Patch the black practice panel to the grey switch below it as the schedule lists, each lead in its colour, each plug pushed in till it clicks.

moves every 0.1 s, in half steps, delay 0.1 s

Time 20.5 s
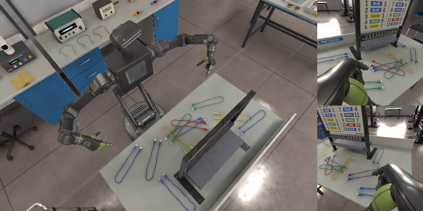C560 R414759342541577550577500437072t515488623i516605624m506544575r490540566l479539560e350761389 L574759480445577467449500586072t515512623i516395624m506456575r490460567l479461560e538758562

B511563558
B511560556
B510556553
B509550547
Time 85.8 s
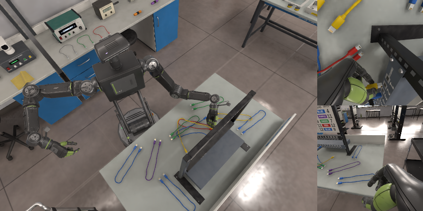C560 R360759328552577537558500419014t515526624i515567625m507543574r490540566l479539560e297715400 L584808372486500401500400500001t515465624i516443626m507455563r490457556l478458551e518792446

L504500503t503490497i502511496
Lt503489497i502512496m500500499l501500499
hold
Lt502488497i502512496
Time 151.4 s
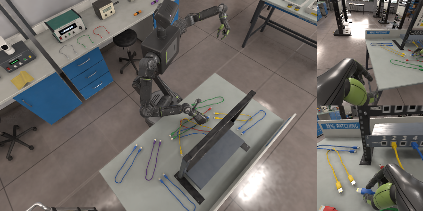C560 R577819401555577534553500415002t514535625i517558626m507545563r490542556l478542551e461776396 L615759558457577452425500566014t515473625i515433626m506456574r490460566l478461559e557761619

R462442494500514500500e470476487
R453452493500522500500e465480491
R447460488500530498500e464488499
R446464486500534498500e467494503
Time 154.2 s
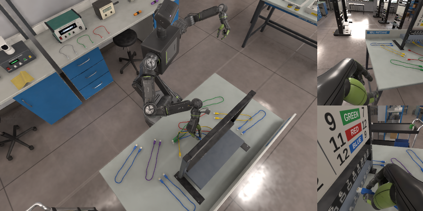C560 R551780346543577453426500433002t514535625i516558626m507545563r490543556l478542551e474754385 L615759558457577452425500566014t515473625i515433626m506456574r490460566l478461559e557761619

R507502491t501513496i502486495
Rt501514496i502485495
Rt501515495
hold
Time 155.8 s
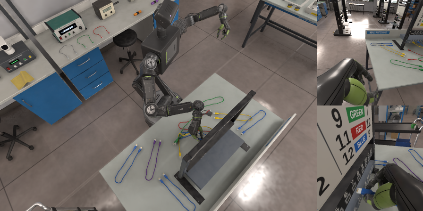C560 R553781345544576453426500432002t513535625i516558626m507545563r490543556l478542551e475755385 L615759558457577452425500566014t515473625i515433626m506456574r490460566l478461559e557761619

Rt502515495i502485494
Rt502514495i502485495
Ri502486495
R497498495t503515495i503485495
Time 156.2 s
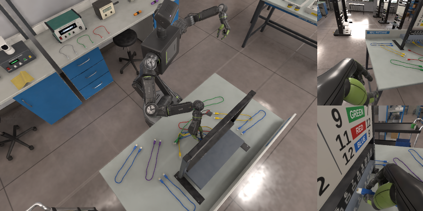C560 R553781345544576453426500432002t513534624i516558626m507545563r490543556l478542551e475755385 L615759558457577452425500566014t515473625i515433626m506456574r490460566l478461559e557761619

R496496489
R498496486t503516495i503483494
R502496488
R501498494
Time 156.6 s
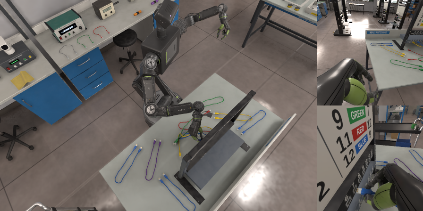C560 R553780342544576453426500432002t514534624i517558626m507545563r490543556l478542551e476754385 L615759558457577452425500566014t515473625i515433626m506456574r490460566l478461559e557761619

R498498498t503515495i502485494
hold
hold
R498498500
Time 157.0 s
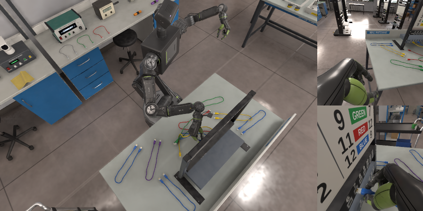C560 R553780342544576453426500432002t514534624i517558626m507545563r490543556l478542551e476754385 L615759558457577452425500566014t515473625i515433626m506456574r490460566l478461559e557761619

Rt502517495i501484494
Rt503518494i502482493
Ri502482493
hold
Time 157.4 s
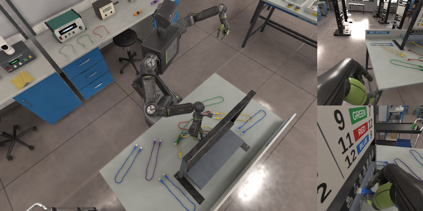C560 R553780342544576453426500432002t513534625i518557626m507545563r490543556l478542551e476754385 L615759558457577452425500566014t515473625i515433626m506456574r490460566l478461559e557761619

Rt503517494i501483493
Ri502484494
Rt503516495
hold
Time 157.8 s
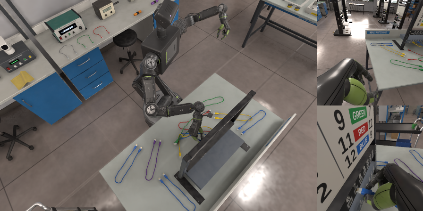C560 R553780342544576453426500432002t513534624i516558626m507545563r490543556l478542551e476754385 L615759558457577452425500566014t515473625i515433626m506456574r490460566l478461559e557761619

hold
hold
Rt503515495i502485494
Ri502486495
Rt503514496
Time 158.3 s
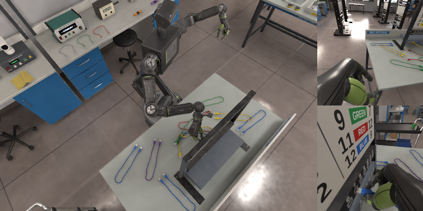C560 R553780342544576453426500432002t514534625i517558626m507545563r490543556l478542551e476754385 L615759558457577452425500566014t515473625i515433626m506456574r490460566l478461559e557761619

hold
hold
Rt502514496i501487495
hold
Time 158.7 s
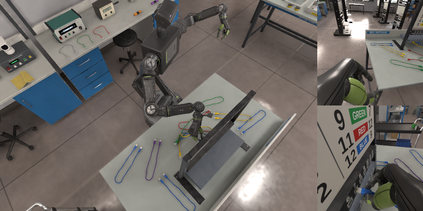C560 R553780342544576453426500432002t514534625i517558626m507545563r490543556l478542551e476754385 L615759558457577452425500566014t515473625i515433626m506456574r490460566l478461559e557761619

hold
hold
hold
hold
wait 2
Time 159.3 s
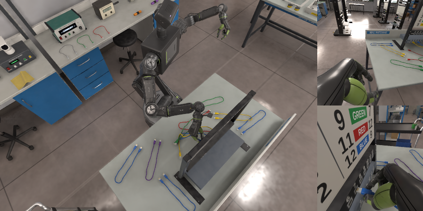C560 R553780342544576453426500432002t514534625i516558626m507545563r490543556l478542551e476754385 L615759558457577452425500566014t515473625i515433626m506456574r490460566l478461559e557761619

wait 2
R494500497505500495500
R492502497510500489500
R494500497
R496498497503500496500
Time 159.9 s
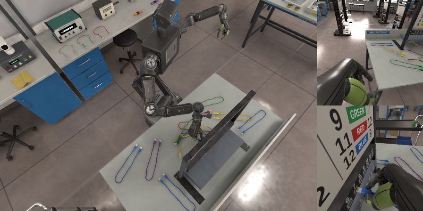C560 R553781342547576456427506432002t514534625i516558626m507545563r490543556l478542551e474754385 L615759558457577452425500566014t515473625i515433626m506456574r490460566l478461559e557761619

hold
hold
hold
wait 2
Rt501514496
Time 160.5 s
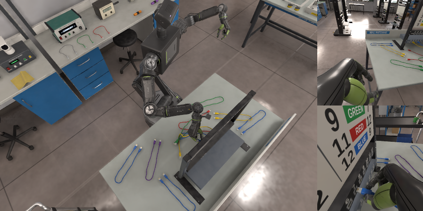C560 R553781342548576456427507432002t514534625i516558626m507545563r490543556l478542551e474754385 L615759558457577452425500566014t515473625i515433626m506456574r490460566l478461559e557761619

hold
hold
hold
hold
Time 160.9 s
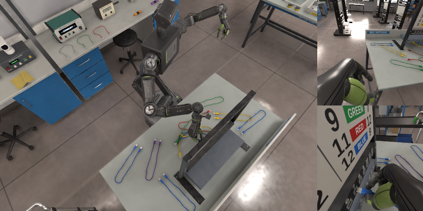C560 R553781342548576456427507432002t513534625i516558626m507545563r490543556l478542551e474754385 L615759558457577452425500566014t515473625i515433626m506456574r490460566l478461559e557761619

hold
hold
R500498502
R501498504
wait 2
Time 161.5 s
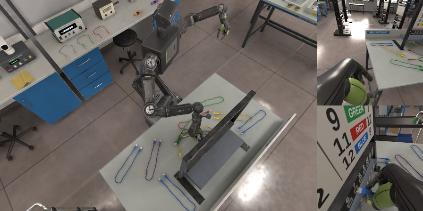C560 R553781342548576456427507432002t513534625i516558626m507545563r490543556l478542551e474755385 L615759558457577452425500566014t515473625i515433626m506456574r490460566l478461559e557761619

hold
hold
hold
hold
R498498500
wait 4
R496498497
R497498495
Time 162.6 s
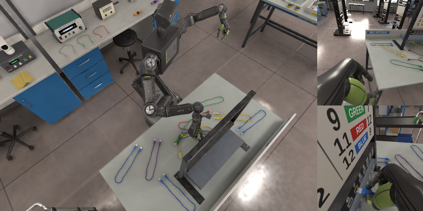C560 R553781342548576456427507432002t513534625i516558626m507545563r490543556l478542551e474754385 L615759558457577452425500566014t515473625i515433626m506456574r490460566l478461559e557761619

R499498496
R503498494
R503498494
R503498494
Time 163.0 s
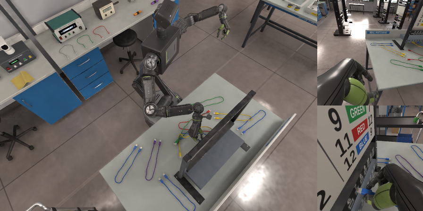C560 R554781341548576456427507433002t513534625i516558626m507545563r490543556l478542551e475754385 L615759558457577452425500566014t515473625i515433626m506456574r490460566l478461559e557761619

hold
hold
hold
hold
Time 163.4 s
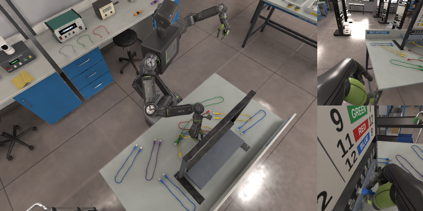C560 R554781341548576456427507433002t512534625i516558626m507545563r490543556l478542551e475754385 L615759558457577452425500566014t515473625i515433626m506456574r490460566l478461559e557761619

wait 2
R502498498
R507498497
R507500497
R507500497
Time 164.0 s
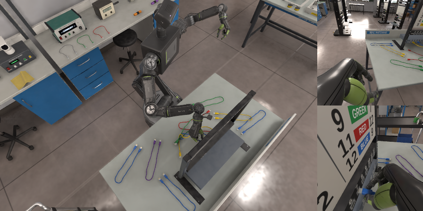C560 R554780340547576456426507433002t512535625i516558626m507545563r490543556l478542551e476755385 L615759558457577452425500566014t515473625i515433626m506456574r490460566l478461559e557761619

R507500497
hold
hold
R512500498t506521492i504478491m500499501r500500501l500500501
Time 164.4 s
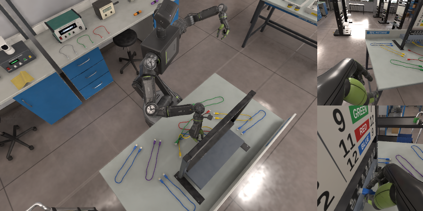C560 R554780340547576456426507433002t511535624i516559626m507545563r490543556l478542551e476755385 L615759558457577452425500566014t515473625i515433626m506456574r490460566l478461559e557761619

R518500499t507531486i506468484
R521500497t508533484i507465482
R521500497m500500499r500500499
R525500496i507465482l500500499
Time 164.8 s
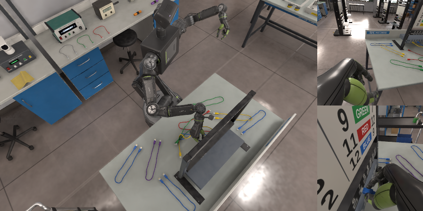C560 R556780340547576456426507433000t512538624i515560626m507544564r490543557l478542552e479755385 L614759558458577452425500566014t515473625i515433626m506456574r490460566l478461559e557761619

R527502494t507530485m500501499e518494501
R528504492
R528504490
hold
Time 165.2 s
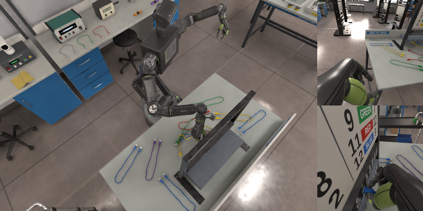C560 R558780339546577455425506434000t510539623i515561627m507545563r490543556l478542551e481754385 L614759559458577452425500566014t515473625i515433626m506456574r490460566l478461559e557761619

R523504495
hold
hold
hold
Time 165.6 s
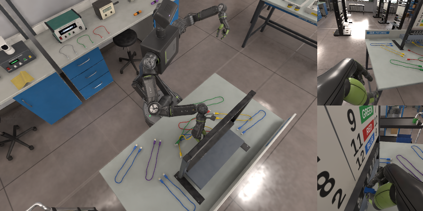C560 R558780339546577455425506434000t510540623i515561627m507545563r490543556l478542551e482754386 L614759559458577452425500566014t515473625i515433626m506456574r490460566l478461559e557761619

hold
hold
hold
hold
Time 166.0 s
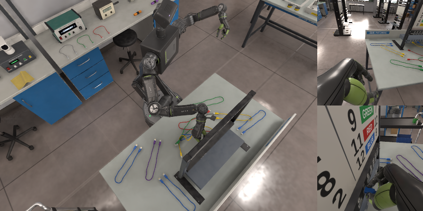C560 R558780339546577455425506434000t510540622i515562627m507545563r490543556l478542551e482754386 L614759559458577452425500566014t515473625i515433626m506456574r490460566l478461559e557761619

hold
hold
hold
R513504496
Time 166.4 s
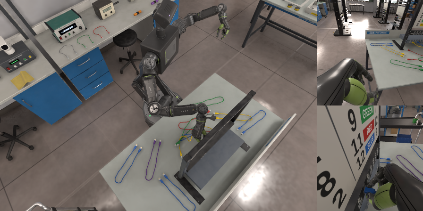C560 R558780339546577455425506434000t510540622i515562627m507545563r490543556l478542551e482754386 L614759559458577452425500566014t515473625i515433626m506456574r490460566l478461559e557761619

R504504499
R498504500
R494502501
R496502501
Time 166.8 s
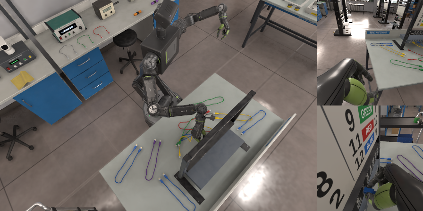C560 R557780339547576456426507433000t511538623i515561627m507545563r490543556l478542551e479754385 L615759559457577452425500566014t515473625i515433626m506456574r490460566l478461559e557761619

Rt507531485
hold
hold
R498502500
R500502498t505524490i505472488
